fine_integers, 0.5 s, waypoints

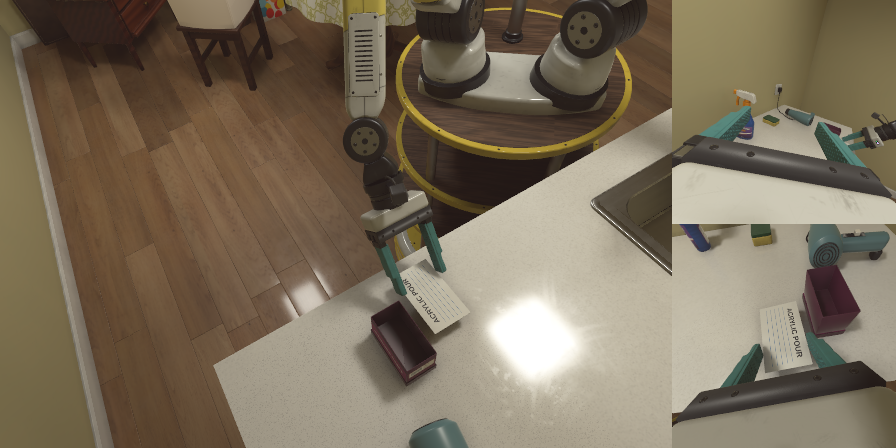R 676 -114 49, 50 45 -74, 73 -68 8, 76. L 483 316 269, 95 -30 -7, -31 -95 -4, 110. Camera 1065 -72 785, -52 -24 -82, -27 96 -11
67628,-11354,4939,-24965,-11313,-10142,7550,48312,31628,26908,21422,-3817,20080,11000

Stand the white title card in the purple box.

71321,-11632,13695,-25596,-18438,-10736,7459,48328,31668,26887,21412,-3821,20088,11000
